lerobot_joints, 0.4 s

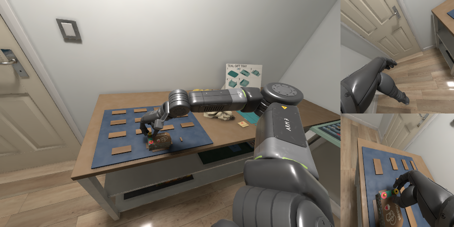R joints 132 68 -123 126 78 -49 35, 460 -227 74, 0 0 -100, 88 47 0, 20, tips 15 29 124, 24 65 125, 6 65 125, -10 40 66, -21 39 60. L joints 133 85 -78 105 92 -98 20, 404 450 289, 0 0 -100, -100 0 0, 96, tips 15 12 123, 21 -106 124, 4 -106 125, -13 -107 122, -28 -104 102. Torso joints 178. Base. Head -38 30. Camera 150 -55 472, 59 -53 -61, -60 -79 10
{"right_j1.pos": 132.5, "right_j2.pos": 67.6, "right_j3.pos": -123.3, "right_j4.pos": 125.8, "right_j5.pos": 77.7, "right_j6.pos": -48.9, "right_j7.pos": 35.2, "right_grip.pos": 21, "right_thumb_x.pos": 15.1, "right_thumb_y.pos": 29.4, "right_thumb_z.pos": 124.3, "right_index_x.pos": 23.8, "right_index_y.pos": 64.5, "right_index_z.pos": 125.3, "right_middle_x.pos": 6.2, "right_middle_y.pos": 64.9, "right_middle_z.pos": 125.1, "right_ring_x.pos": -9.8, "right_ring_y.pos": 40.1, "right_ring_z.pos": 65.9, "right_little_x.pos": -21.1, "right_little_y.pos": 38.9, "right_little_z.pos": 59.7, "left_j1.pos": 132.6, "left_j2.pos": 85.3, "left_j3.pos": -77.6, "left_j4.pos": 105.2, "left_j5.pos": 91.9, "left_j6.pos": -98.1, "left_j7.pos": 20.1, "left_grip.pos": 100, "left_thumb_x.pos": 15.1, "left_thumb_y.pos": 12.0, "left_thumb_z.pos": 123.1, "left_index_x.pos": 21.1, "left_index_y.pos": -105.7, "left_index_z.pos": 124.2, "left_middle_x.pos": 4.0, "left_middle_y.pos": -106.2, "left_middle_z.pos": 125.3, "left_ring_x.pos": -12.5, "left_ring_y.pos": -106.9, "left_ring_z.pos": 121.5, "left_little_x.pos": -28.1, "left_little_y.pos": -104.4, "left_little_z.pos": 102.2, "t1.pos": 177.7, "forward.pos": 0.0, "left.pos": 0.0, "turn_left.pos": 0.0, "pan.pos": -37.7, "tilt.pos": 30.2}

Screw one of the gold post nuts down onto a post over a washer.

{"right_j1.pos": 117.7, "right_j2.pos": 68.0, "right_j3.pos": -106.9, "right_j4.pos": 111.7, "right_j5.pos": 112.7, "right_j6.pos": -53.6, "right_j7.pos": -28.5, "right_grip.pos": 21, "right_thumb_x.pos": 15.3, "right_thumb_y.pos": 29.5, "right_thumb_z.pos": 124.3, "right_index_x.pos": 23.8, "right_index_y.pos": 64.6, "right_index_z.pos": 125.3, "right_middle_x.pos": 6.1, "right_middle_y.pos": 64.3, "right_middle_z.pos": 125.3, "right_ring_x.pos": -9.9, "right_ring_y.pos": 40.0, "right_ring_z.pos": 65.8, "right_little_x.pos": -20.8, "right_little_y.pos": 38.8, "right_little_z.pos": 59.7, "left_j1.pos": 133.4, "left_j2.pos": 85.1, "left_j3.pos": -77.6, "left_j4.pos": 105.0, "left_j5.pos": 92.0, "left_j6.pos": -98.6, "left_j7.pos": 20.1, "left_grip.pos": 100, "left_thumb_x.pos": 15.1, "left_thumb_y.pos": 12.0, "left_thumb_z.pos": 123.1, "left_index_x.pos": 21.1, "left_index_y.pos": -105.7, "left_index_z.pos": 124.2, "left_middle_x.pos": 4.0, "left_middle_y.pos": -106.2, "left_middle_z.pos": 125.3, "left_ring_x.pos": -12.5, "left_ring_y.pos": -106.9, "left_ring_z.pos": 121.5, "left_little_x.pos": -28.1, "left_little_y.pos": -104.4, "left_little_z.pos": 102.2, "t1.pos": 175.4, "forward.pos": 0.0, "left.pos": 0.0, "turn_left.pos": 0.0, "pan.pos": -37.6, "tilt.pos": 30.2}
